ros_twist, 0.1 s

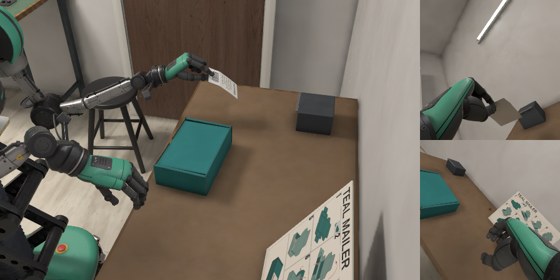R 538 -269 186, 13 2 -99, 98 18 13, 34, tips 15 23 124, 21 71 125, 4 72 125, -13 72 121, -27 74 109. L 676 282 167, 92 8 -38, -38 -3 -93, 0, tips 15 -41 124, 16 -53 126, 7 -44 67, -10 -42 59, -22 -40 54. Base. Camera 779 -900 861, -7 78 -63, 100 7 -2

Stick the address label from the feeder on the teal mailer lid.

right_twist: {linear: {x: 0.000, y: 0.000, z: 0.000}, angular: {x: 0.00, y: 0.00, z: 0.00}}
right_gripper: {position: 0.034}
right_thumb: {thumb_x: 0.000, thumb_y: 0.000, thumb_z: 0.000}
right_index: {index_x: 0.000, index_y: 0.000, index_z: 0.000}
right_middle: {middle_x: 0.000, middle_y: 0.000, middle_z: 0.000}
right_ring: {ring_x: 0.000, ring_y: 0.000, ring_z: 0.000}
right_little: {little_x: 0.000, little_y: 0.000, little_z: 0.000}
left_twist: {linear: {x: 0.000, y: 0.000, z: 0.000}, angular: {x: 0.00, y: 0.00, z: 0.00}}
left_gripper: {position: 0.000}
left_thumb: {thumb_x: 0.000, thumb_y: 0.000, thumb_z: 0.000}
left_index: {index_x: 0.000, index_y: 0.000, index_z: 0.000}
left_middle: {middle_x: 0.000, middle_y: 0.000, middle_z: 0.000}
left_ring: {ring_x: 0.000, ring_y: 0.000, ring_z: 0.000}
left_little: {little_x: 0.000, little_y: 0.000, little_z: 0.000}
cmd_vel: {linear: {x: 0.000, y: -0.004}, angular: {z: 0.00}}
